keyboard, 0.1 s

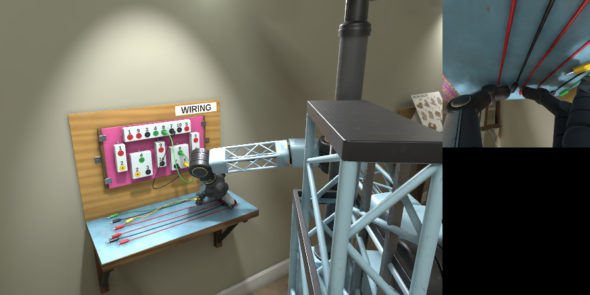R 3 588 1143, 29 82 49, -71 -15 68, 21, tips 0 -23 158, 30 124 158, 0 21 161, -30 125 156. Base. Camera 1342, 0 29 96, 100 1 0

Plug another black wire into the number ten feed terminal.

> d1 f1
